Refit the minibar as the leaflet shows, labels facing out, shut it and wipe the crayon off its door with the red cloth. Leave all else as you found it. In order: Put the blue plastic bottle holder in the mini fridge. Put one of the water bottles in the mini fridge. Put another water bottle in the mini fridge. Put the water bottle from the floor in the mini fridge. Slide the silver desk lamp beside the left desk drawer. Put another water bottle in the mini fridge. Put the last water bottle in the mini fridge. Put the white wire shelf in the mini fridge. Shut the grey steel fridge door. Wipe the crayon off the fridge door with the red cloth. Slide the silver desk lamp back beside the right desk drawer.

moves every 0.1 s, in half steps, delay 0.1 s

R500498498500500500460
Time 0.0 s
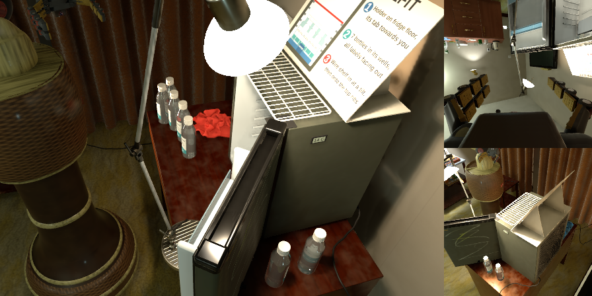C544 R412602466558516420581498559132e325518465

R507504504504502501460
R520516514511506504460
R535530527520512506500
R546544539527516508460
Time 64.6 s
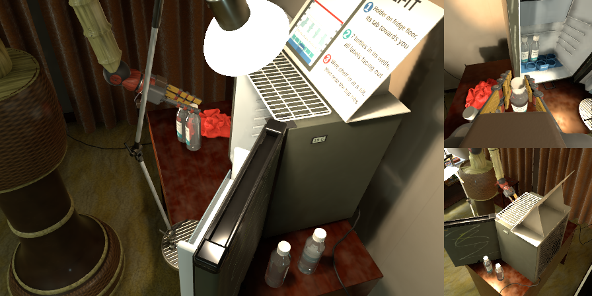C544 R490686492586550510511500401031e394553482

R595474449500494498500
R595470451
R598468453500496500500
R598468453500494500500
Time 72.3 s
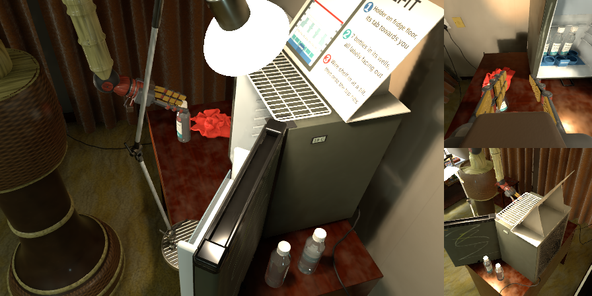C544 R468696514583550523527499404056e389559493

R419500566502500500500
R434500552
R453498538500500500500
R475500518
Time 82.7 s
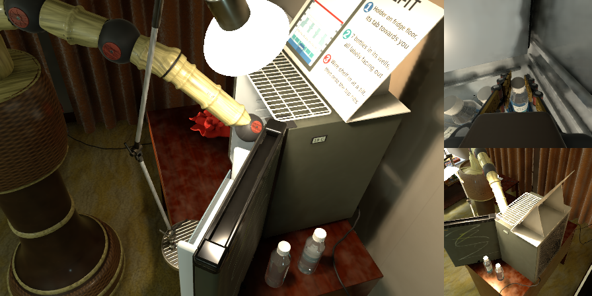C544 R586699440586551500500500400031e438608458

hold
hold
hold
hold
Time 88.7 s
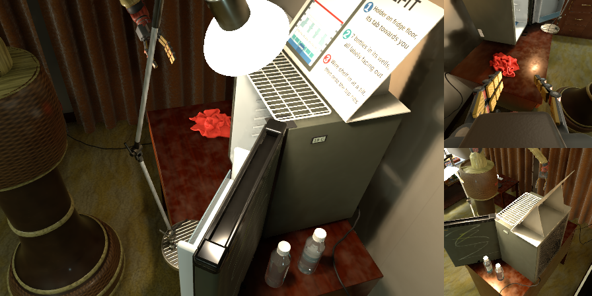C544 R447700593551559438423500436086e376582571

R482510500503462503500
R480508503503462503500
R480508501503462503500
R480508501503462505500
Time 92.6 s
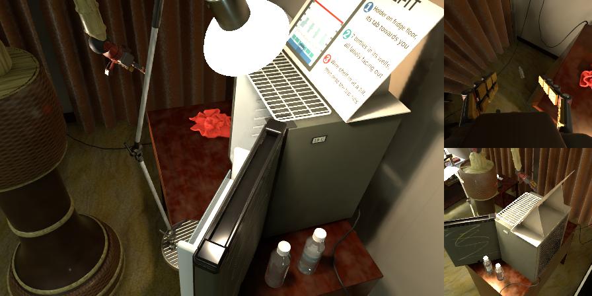C544 R420717601540574554581500441100e375564541

B503504498
B507509495
B511515492
B515520490
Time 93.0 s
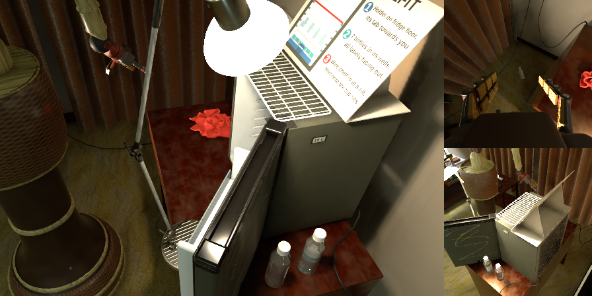C544 R422716602540574554580500440100e375564542

B519525487
B522530485
B526534482
B529538480
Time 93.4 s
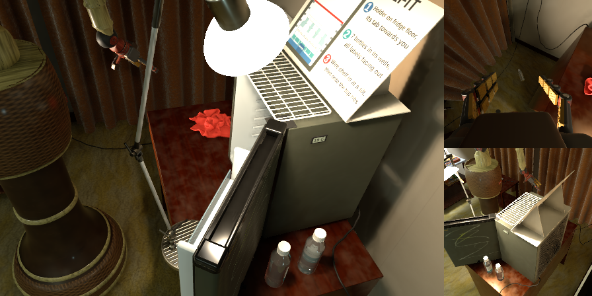C544 R428717614543574552577500436100e379564557

B532542478
B535545476
B538548475
B539550473
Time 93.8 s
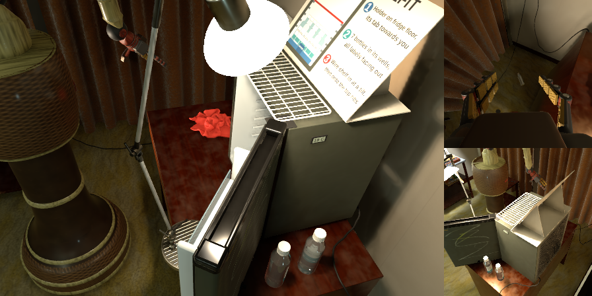C544 R437717629546574549573500432100e385564575

B541553472
B542554471
R499496496 B543556471
B544556470
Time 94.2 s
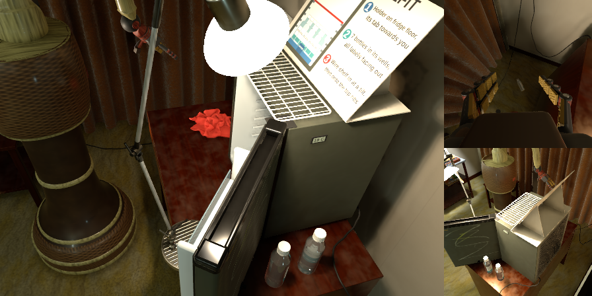C544 R451717647550574545567500426100e394564598

B544556470
B544556471
B543556471
B542554471
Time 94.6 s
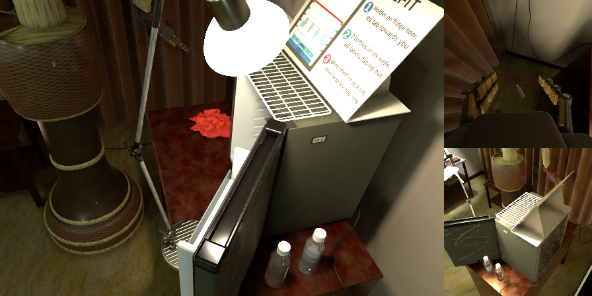C544 R464717663553574541561500421100e403564615

B541552472
B539550474
B537547475
B534544477
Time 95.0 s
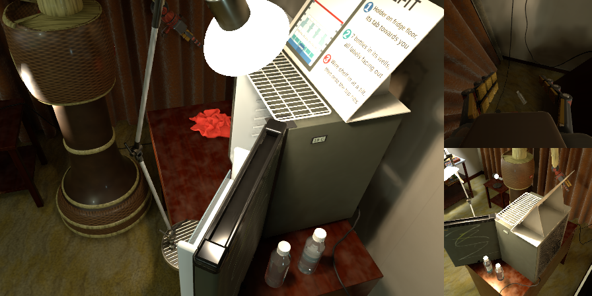C544 R479717678556574537555500416100e415564635

B532541478
B529537480
B525533483
B521529485
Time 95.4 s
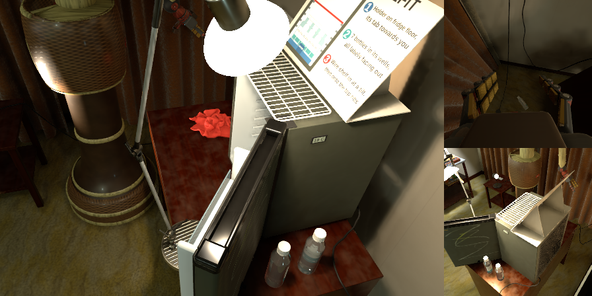C544 R493717690558575533549500413100e427564653

B518524487
B515519490
B511514493
B506509496
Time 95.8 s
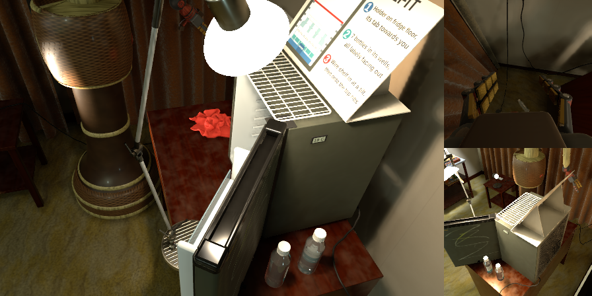C544 R499717694559574531547500412100e432564659

hold
hold
hold
hold
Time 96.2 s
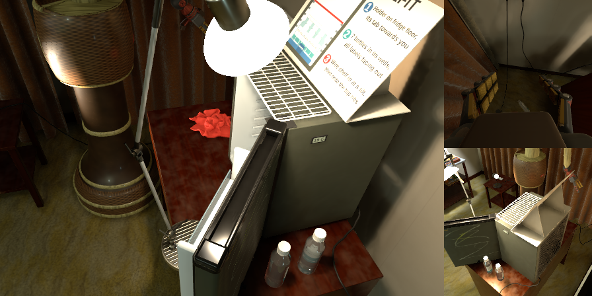C544 R500716695559574531546500411100e433564661

hold
hold
R498500499
R497506497e502514501
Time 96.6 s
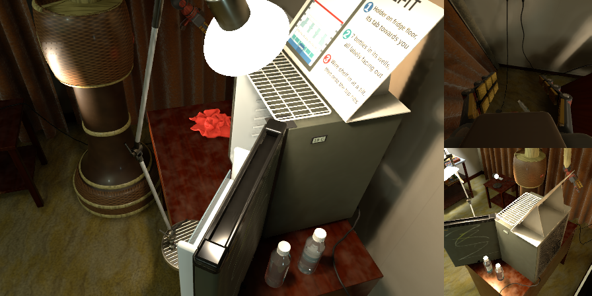C544 R501717696559574531547500411100e433564661

R497514495e502522501
R497522497e502530501
R500526498e502534501
R498534499e502542501
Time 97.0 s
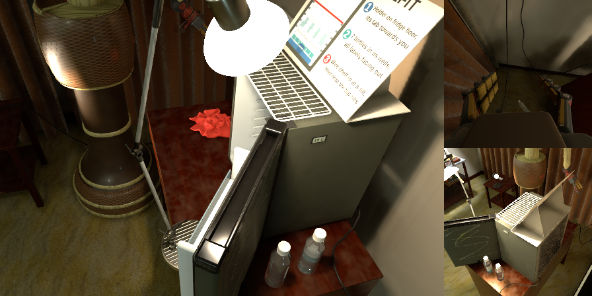C544 R500722695559574531546500411100e433569661

R498540499e505546503
R498544499e507552504
R500544498e507552503
R499544496e504550501
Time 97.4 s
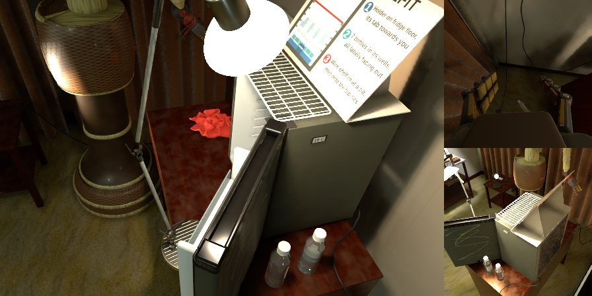C544 R500731695559574531547500411100e434578662

R499540496e502550501
R498538499e502548501
R498538499e502546501
R500536498e502544501
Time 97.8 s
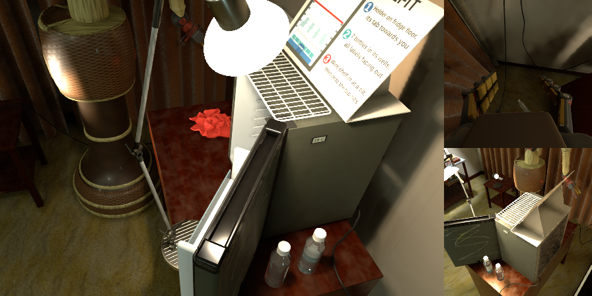C544 R500739695559574531547500411100e434585662

R500534498e502542501
R500532498e502542501
R498534499e505542503
R498530499e502538501
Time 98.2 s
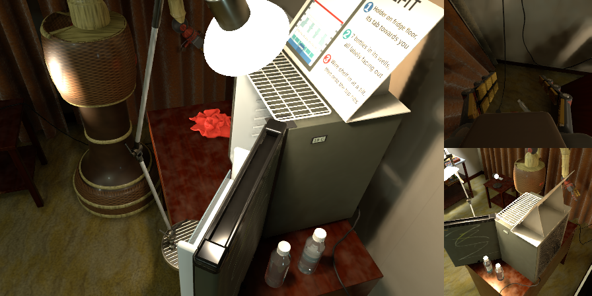C544 R500748695559574531546500411100e434595662

R500530498e502538501
R500530498e502538501
R497530497e502540501
R500528498e502536501
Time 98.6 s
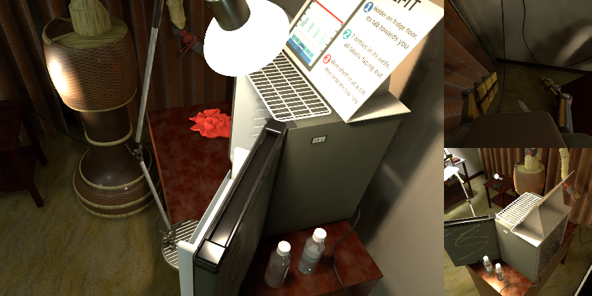C544 R500755695559574531546500411100e434602661

R498530499e502538501
R498530499e502538501
R498530499e502538501
R500526498e502534501
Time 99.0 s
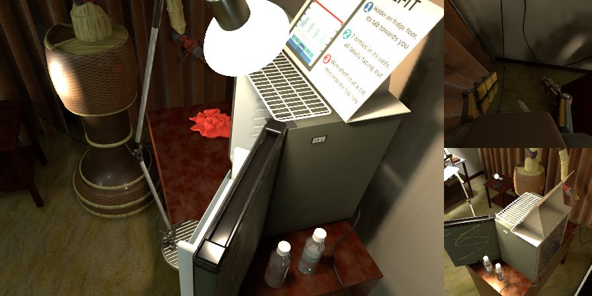C544 R500761695559574531546500411100e434607661

R500526498e504534501
R500524498e504532501
R498524499e502532501
R498522499e502530501
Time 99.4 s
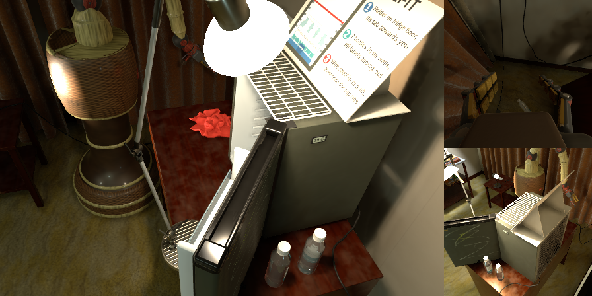C544 R500768695559574531546500411100e434615661

R498520499e502530501
R498522499e504530501
R500518498e502528501
R500518498e504526501
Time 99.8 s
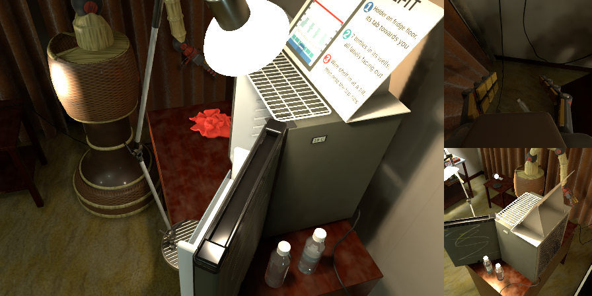C544 R500772695559574531547500411100e434618662

R500516498e504524501
R497516497e502524501
R500512498e502522501
R500512498e502520501
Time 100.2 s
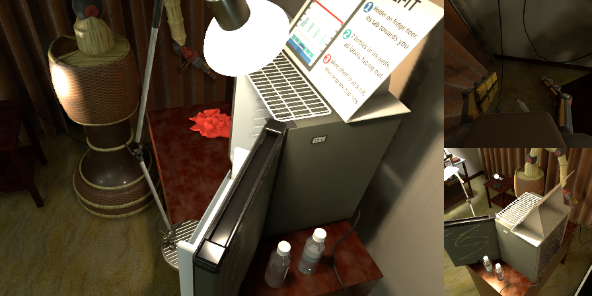C544 R500776695559574531546500411100e434623661

R498514499e502522501
R498514499e502522501
R498512499e502520501
R500512498e504520501
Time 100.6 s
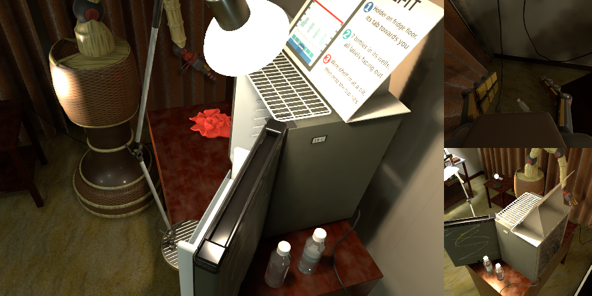C544 R500780695559574531546500411100e434627661

R500514498e504522501
R500514498e502522501
R498512499e502520501
R498508499e502516501
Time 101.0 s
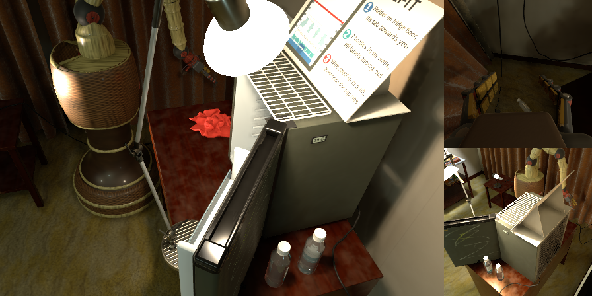C544 R500783695559574531546500411100e434629661

R500508498e505516503
R500508498e504516501
R500506498e502514501
R498504500e500512502
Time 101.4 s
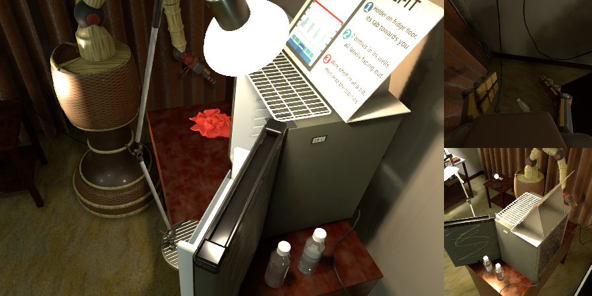C544 R500785695559574531546500411100e434632661

R498506499e502516501
R498508499e502516501
R500506498e502514501
R500504498e502512501
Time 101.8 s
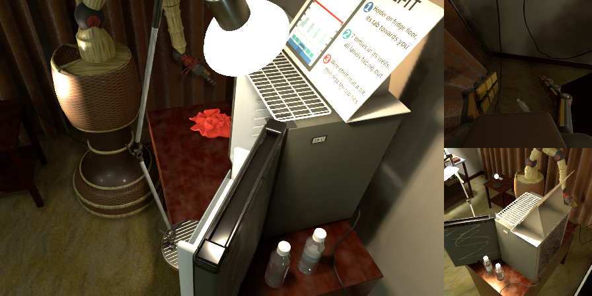C544 R500787695559574531546500411100e434634661

R500504498e502512501
R500508498e504516501
R500508498e502516501
R498508499e502516501
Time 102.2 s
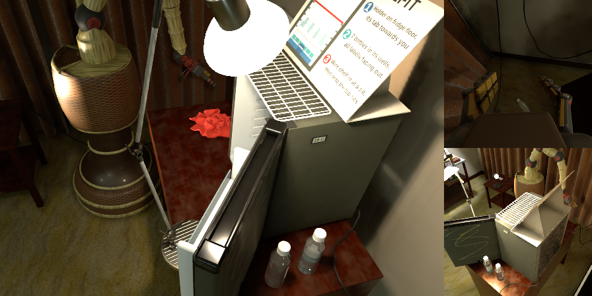C544 R500789695559574531546500411100e434636661

R498506499e502514501
R498506499e503514503
R500504498e504512501
R500502500e504512501
